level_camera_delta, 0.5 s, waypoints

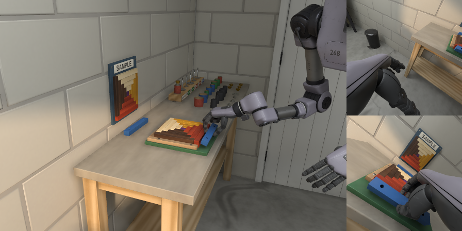R 170 494 1109, -33 94 11, -88 -34 31, 23, tips 15 28 124, 22 66 126, 5 66 125, -12 43 56, -28 40 50. L 467 457 772, -13 75 65, 82 -29 49, 96, tips 15 12 123, 26 -105 124, 5 -106 125, -16 -106 122, -40 -102 103. Base. Camera 1387, 1 36 93, 100 -2 0

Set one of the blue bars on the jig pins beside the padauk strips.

R500502502500500500485t501513497i499493498m500494497r500500500l500500500 L501500500 B500500500
